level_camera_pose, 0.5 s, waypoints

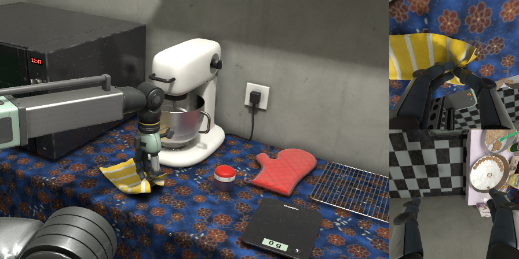R -84 490 277, 0 100 0, 47 0 88, 126, tips 0 -75 146, 12 74 147, -12 74 147. L -94 668 1096, -1 100 1, 60 1 -80, 0, tips 0 7 143, 12 -6 145, -12 -7 145. Camera 1485, 2 43 90, 100 -6 0
R479623319500600500547500588126t500500500i500500500m500500500 L476667524499600501560501420000t500500500i500500500m500500500

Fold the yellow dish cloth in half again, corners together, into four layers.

L467659537500600501560500420000t500490495i500508497m500508497
